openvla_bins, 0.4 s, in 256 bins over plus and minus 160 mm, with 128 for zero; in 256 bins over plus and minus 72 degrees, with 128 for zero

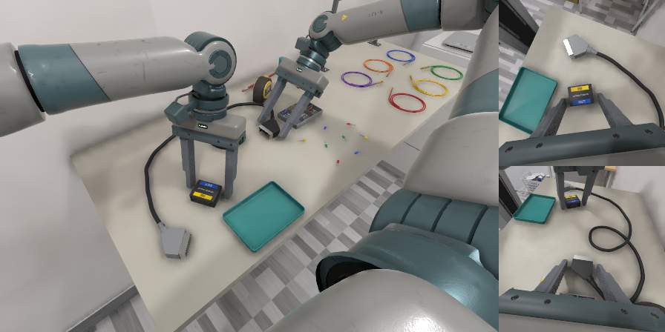R 62 -108 685, -49 83 28, -65 -56 52, 71. L -86 43 548, -8 83 56, -95 -24 22, 77. Camera 448, 0 -68 -73

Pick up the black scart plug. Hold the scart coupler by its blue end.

128 128 128 128 128 128 77 128 128 128 128 128 128 28
